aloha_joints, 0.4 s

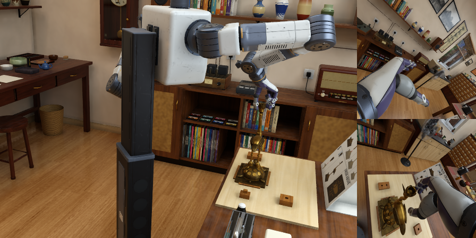R joints 103 36 -127 137 37 -73 113, 419 -113 331, -1 -1 -100, 100 4 -1, 50, tips 15 14 124, 24 80 125, 6 79 125, -10 39 64, -21 38 58. L joints -29 12 86 130 102 -68 43, 265 492 532, 79 -59 -14, -60 -80 -4, 96, tips 15 12 123, 21 -106 124, 4 -106 125, -13 -107 122, -28 -104 102. Torso joints 886. Base. Camera -566 -1277 782, 42 84 -34, 90 -43 6
[-0.509, 0.213, 1.497, 2.277, 1.786, -1.182, 0.747, 1.00, 0.015, 0.012, 0.123, 0.021, -0.106, 0.124, 0.004, -0.106, 0.125, -0.013, -0.107, 0.122, -0.028, -0.104, 0.102, 1.794, 0.632, -2.208, 2.384, 0.654, -1.278, 1.967, 0.52, 0.015, 0.014, 0.124, 0.024, 0.080, 0.125, 0.006, 0.079, 0.125, -0.010, 0.039, 0.064, -0.021, 0.038, 0.058, 0.886, 0.000, 0.000, 0.000]

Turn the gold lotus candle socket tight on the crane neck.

[-0.508, 0.216, 1.495, 2.272, 1.785, -1.181, 0.745, 1.00, 0.015, 0.012, 0.123, 0.021, -0.106, 0.124, 0.004, -0.106, 0.125, -0.013, -0.107, 0.122, -0.028, -0.104, 0.102, 1.981, 0.780, -2.431, 2.288, 0.700, -0.513, 1.130, 0.52, 0.015, 0.014, 0.124, 0.024, 0.079, 0.125, 0.006, 0.080, 0.125, -0.010, 0.040, 0.066, -0.021, 0.039, 0.059, 0.886, 0.000, 0.000, 0.000]
